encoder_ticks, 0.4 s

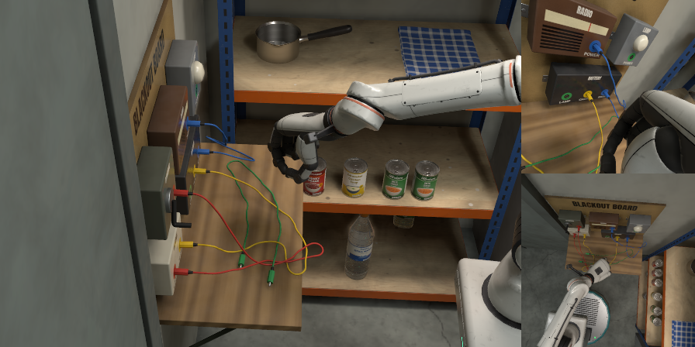R joints 13 -7 121 -37 34 47, 586 -146 168, 16 8 -98, 70 -71 5, 0, tips 25 56 153, 27 73 155, 9 64 89, -14 61 80, -31 60 72. Torso joints 481. Base. Camera 492 1005 1160, 10 -75 -65, -99 -14 1
2197,1968,3428,1631,2436,2583,0,25,56,153,27,73,155,9,64,89,-14,61,80,-31,60,72,481,0,0,2048

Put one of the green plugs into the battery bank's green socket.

2205,1966,3428,1671,2426,2534,0,25,58,153,27,71,155,9,64,88,-14,62,80,-31,60,72,481,0,0,2048
